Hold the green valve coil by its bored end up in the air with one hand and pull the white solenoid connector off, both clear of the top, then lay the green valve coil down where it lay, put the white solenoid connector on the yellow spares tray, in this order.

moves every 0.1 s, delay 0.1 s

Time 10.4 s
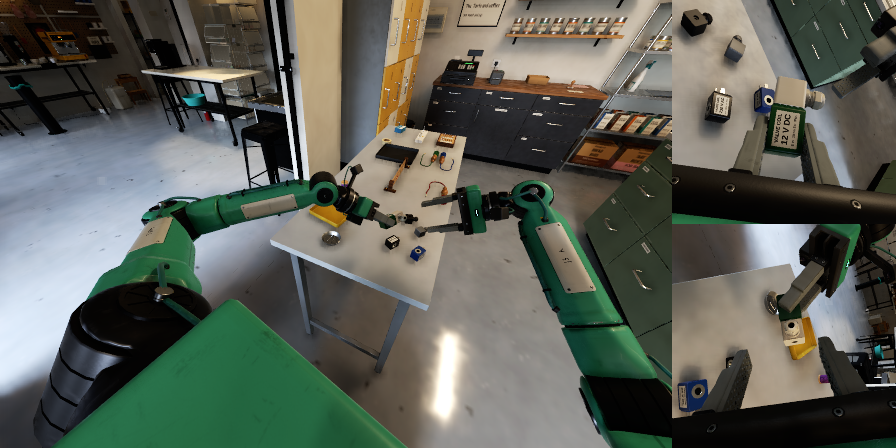C542 R560600365415545527468414540064e610608262 L540609368584554502534450420030e403591349

hold
R500499498
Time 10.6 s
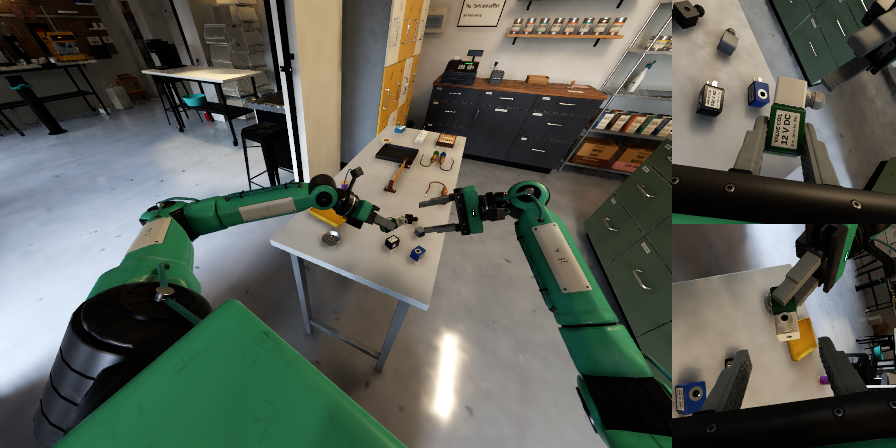C542 R559601365415545527468414540064e610608263 L540609366584554501534450420030e403591349

L500498499500500499500
L500498498
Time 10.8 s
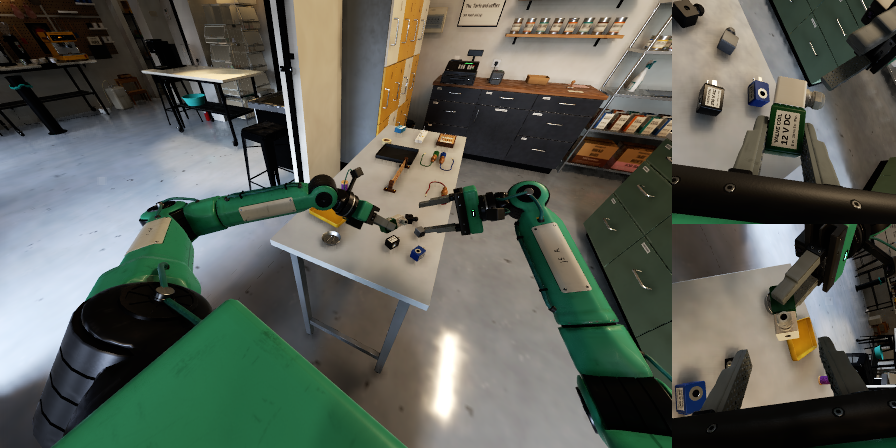C542 R559601365415545528468414540064e610608262 L540610366584554501534450420030e403591349

hold
hold
